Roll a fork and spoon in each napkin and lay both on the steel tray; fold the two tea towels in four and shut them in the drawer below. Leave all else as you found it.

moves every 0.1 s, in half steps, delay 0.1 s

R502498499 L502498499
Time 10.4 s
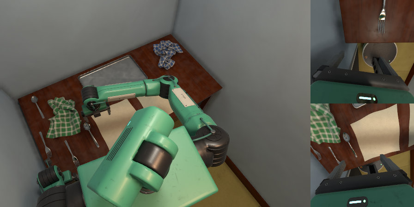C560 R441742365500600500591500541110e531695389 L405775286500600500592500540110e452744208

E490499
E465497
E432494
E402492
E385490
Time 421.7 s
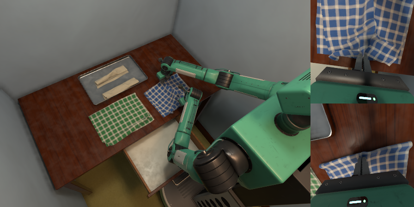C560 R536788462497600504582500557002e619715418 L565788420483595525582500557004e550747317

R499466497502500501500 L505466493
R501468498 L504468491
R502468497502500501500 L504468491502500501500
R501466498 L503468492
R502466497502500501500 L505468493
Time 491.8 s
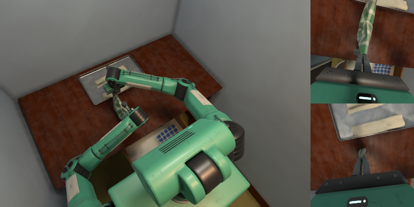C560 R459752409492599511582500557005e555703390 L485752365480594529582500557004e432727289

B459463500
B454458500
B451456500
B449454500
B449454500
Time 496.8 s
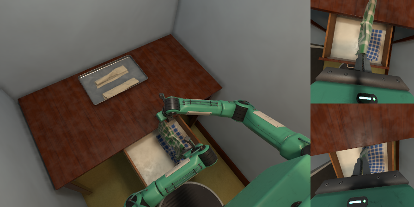C560 R529755369491599510582502557005e628710366 L556755325475591533582502557004e500732256

R475514466499498504500 L476512464499498502500e477500467
R472512466 L473512465499498504500e477496467
R473510469498500503500 L473510469
R471508471498500503500 L471508471498498503500
R469506474498500503500 L469506474498498503500
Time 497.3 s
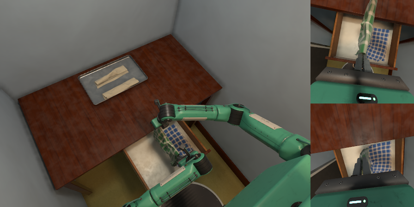C560 R522758361488599508582505557005e622712362 L549758316472591532581504558004e494732247

R466502475498498506500 L469504474497498505500
R468502476498498506500 L468502473497498505500
R468502473498500506500 L468502473497498505500
R468500473498500506500e473498489 L468502473495496504500e473486476
R466500475498498506500 L466502475495496504500
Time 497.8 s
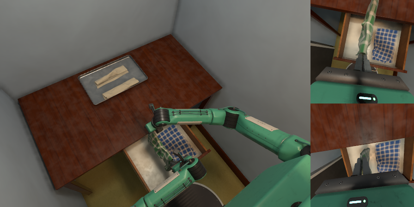C560 R513760354484599506581509558005e616714358 L540760310468590529580509560004e488730239

R466500475495498507500 L466500475497498505500
R466500472495500507500 L466502472497498505500
R466500475498500506500 L468500473497498505500
R466500475498500506500 L466500475497496505500
R468500476498500506500 L466500475497496505500
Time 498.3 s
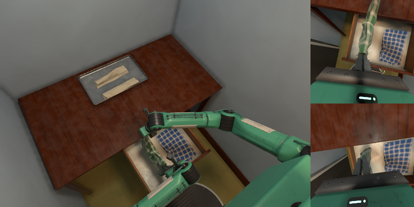C560 R503760347479598503580515558005e608714353 L530760303464590525578514561004e481726230

R466500475497498508500 L466502475497498505500
R466500475497498508500 L469500474497498505500
R466500475 L468502473495496504500e477480477
R468502476497500505500 L468502473495496504500
R466502475495500507500 L466502475494498505500
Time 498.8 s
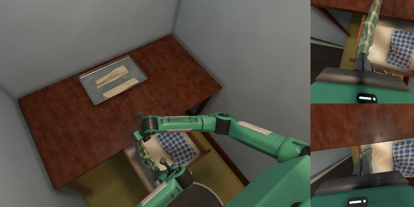C560 R495761341475597501579520558005e602714349 L522761297460589521575519563004e477723224

R466502475496498509500 L466502475494496508500
R465502474496498509500 L465504474493496507500
R463504472495498511500e476496481 L464504471493496507500
R464504471493498510500 L464504471493496507500
R465504474493498510500 L465506474493496507500
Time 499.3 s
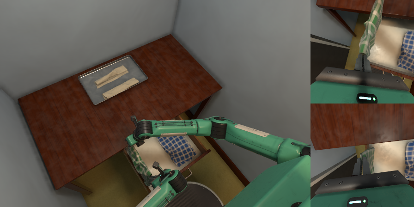C560 R484763334467594495576529558005e595714343 L511762289454588514572527564004e472717216

R465506474493498510500 L465506474493496507500
R468506476496500509500 L468508476493496507500
R470508477496500509500 L470508477492496509500
R475510480494498508500 L473510479492496509500e490488493
R478512483494498508500 L476514481493496507500
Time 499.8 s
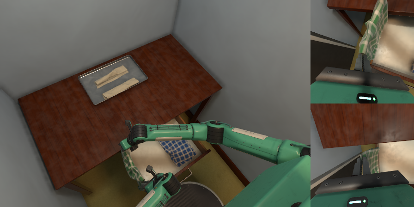C560 R475765327460591490572538558005e590715337 L502765283448585506568536564004e469714211

R480520484494498508500 L480522484494496505500
R480528484494500508500 L484530484492496504500
R487536487497500508500 L489536488492498502500
R496538492498500506500 L493538493492498502500
R501538498 L499538497494498501500
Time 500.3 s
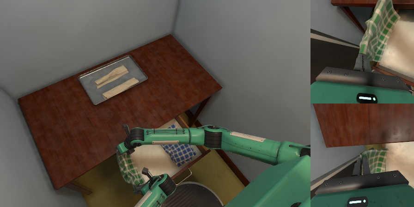C560 R470773324455588486569545557005e589717331 L497773279446584499565542563004e469715209

R504536501498500503500 L504536501494498501500
R506530502 L507530500496500499500
R506520502 L506520502
R504508501 L504510501498500499500
hold
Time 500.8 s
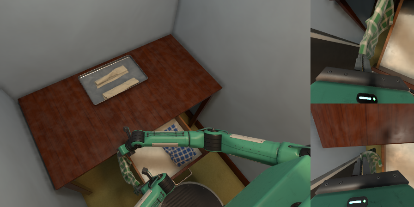C560 R471780324454587485569546556005e589719329 L497780280446584496565544562004e471717210

hold
hold
hold
L504496501
R505496503
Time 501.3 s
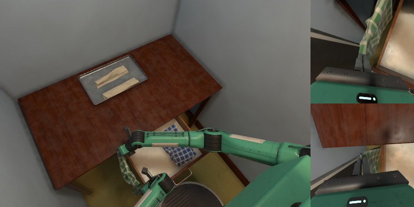C560 R471781324454587485569546556005e589719329 L498781280446584496565544562004e472718211

L504498501
L504498501
hold
hold
hold
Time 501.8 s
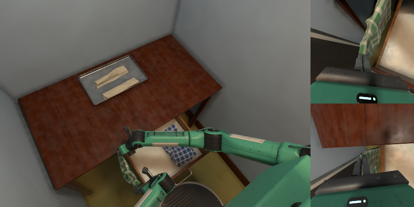C560 R471780325454587485569546556005e589719329 L498781280446584496565544562004e472718211

hold
hold
hold
hold
hold
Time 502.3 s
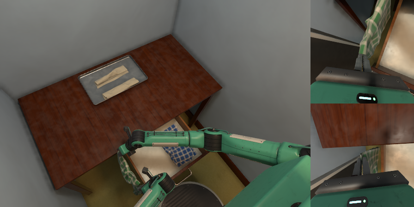C560 R471780325454587485569546556005e589719329 L498781280446584496565544562004e472718211

hold
R506502502 L504502501
R509506504 L509506504e501502513
R514512507502500501500 L515512506498500499500
R519516508503500499500 L519516508498500496500
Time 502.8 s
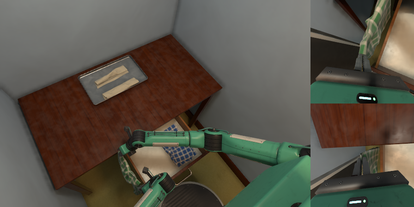C560 R472782325454587485569546556005e590719330 L499782281446584496565544562004e472718212

R522518510503500499500 L520518509496500495500
R520516509503500499500 L520518509496500495500
R519518511504500501500e510504510 L521518512
R519516511 L521516512498502496500
R521514512503500499500 L519514511498502496500
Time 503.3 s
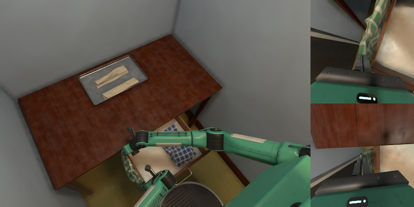C560 R476787328454588488569544558005e593722331 L503787284450586494566543561004e475722216

R521514512503500499500 L522514510498500496500
R521516512 L522516510497500498500
R521514512504500501500 L521514512495500497500
R521514512 L521514512496500495500
R523512513 L521512512498500496500
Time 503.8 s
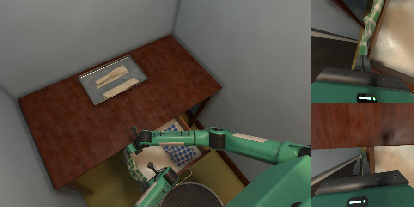C560 R482792332455589491569542559005e598725333 L509792287453588491569542559004e479726221

R523512513503500499500 L522512510499502497500
R523512513 L524512511499500497500
R523512513503500499500 L523512513499500497500
R524510514 L524512514499500497500e511508522
R523510513503502499500 L523512513
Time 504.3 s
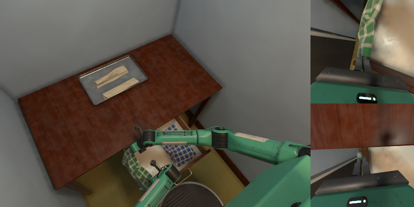C560 R486795335455589492569540560005e602726335 L513795290456589491570541559004e482728223

R523510516 L524510514498500496500
R523510516503500502500 L524508514
R523508516 L524508514
R524508514503500499500 L524510514499502497500
R524508514 L524510514
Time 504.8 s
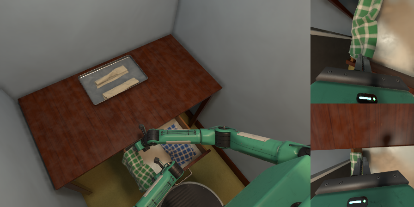C560 R493798339455589494570539560005e608729337 L519799294458590490571540558004e487731229

R523508513503500499500 L524508514499500497500
R523508516 L523506513
R523506516e515498513 L524506514498500499500
R524506514 L524506514
R523506516 L524506514499500497500
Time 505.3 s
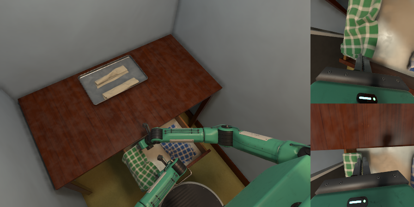C560 R497801343455589496570538561005e612730339 L524801298459591489572539557004e490734233

R524508514501502498500 L524506514
R524504514 L524506514
R526504515 L524506514
R523504516 L524506514
R523504516 L524504514498500499500e513504523
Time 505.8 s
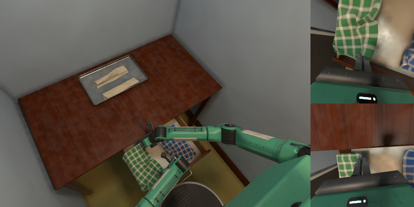C560 R503803347456590496571537560005e618730341 L530803302460591489572538558004e495736237

R520504514 L519502511
R514502507501500498500 L514502507
R506498502 L508500503501500498500
hold
hold
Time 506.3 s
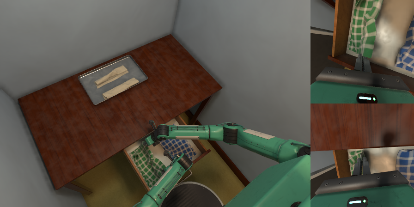C560 R507804349457590496571536560005e621731343 L534804305461592489573538558004e498737240

hold
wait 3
R501500498 L502500497
hold
hold
L501498498
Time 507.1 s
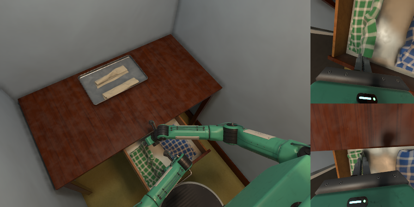C560 R507804349457590496571536560005e621731343 L534804304461592489573537558004e498737240

hold
R502498501 L503500499
R505502503 L506502502
R507504505501500503500 L508506503
R509506504 L508506503
R509506504 L508506503497500501500
R507506505 L509506504
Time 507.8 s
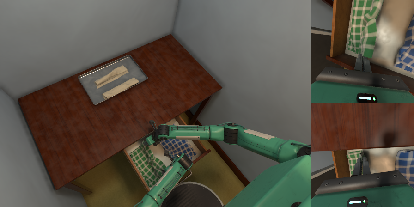C560 R508805350456590496571537560005e622731343 L535805305461592489573537558004e499737241

R507506505 L509506504
R507506505 L509506504
R509506504 L509506501
R508506503 L509506501
R507506505 L509506504
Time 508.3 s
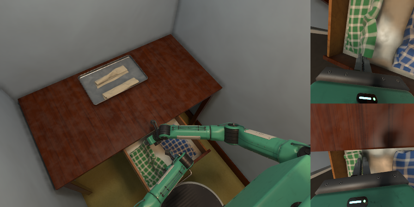C560 R510807351456590496571537560005e623732343 L537807306461591488573538557004e502738243

R507506505 L509506504498502499500
R508506506 L509508504
R509506504501500503500 L508508503
R507506505 L508506503
R507506505 L508506503
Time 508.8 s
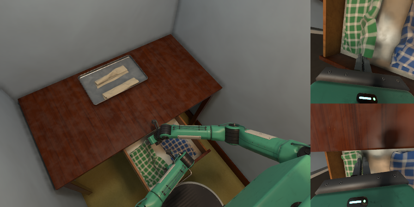C560 R512810352455589496570538560005e625732343 L538810308461591488573538556004e504739244

R507506505 L508506503
R509506504 L509506501497500501500
R509506504 L511506502
R509506504 L509506504
R507506505 L508508503
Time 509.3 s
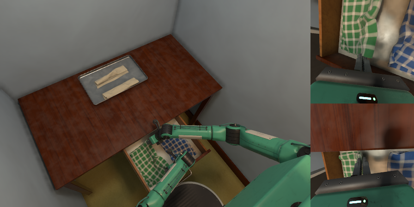C560 R513811354455589496570538560005e626733343 L540811309461591487573539556004e506740246

R507506505499500502500 L508508503
R506506502 L508506503497500501500
R508506503 L508506503
R507506505501500503500 L508506503
R507506505 L508508503
